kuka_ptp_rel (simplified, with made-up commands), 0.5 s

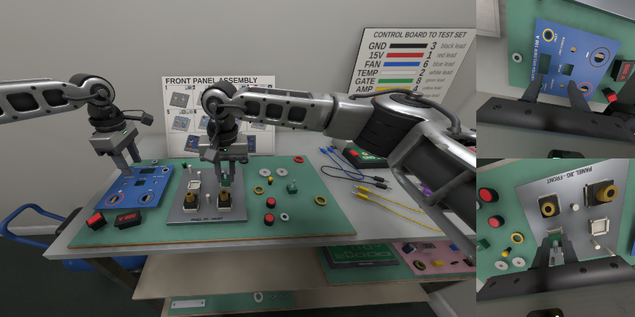R joints 95 10 -89 83 -86 92 -107, 447 17 72, 0 0 -100, 0 100 0, 23. L joints 109 49 -109 85 -77 86 -56, 502 292 79, 0 0 -100, -100 -1 0, 49. Torso joints 329. Base. Camera 127 -4 376, 80 -4 -60, -4 -100 0

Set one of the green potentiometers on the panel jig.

R: PTP_REL {A1 -0.92, A2 0.04, A3 -0.67, A4 0.16, A5 -0.80, A6 -0.93, A7 0.05}
R: GRIP(14.1)
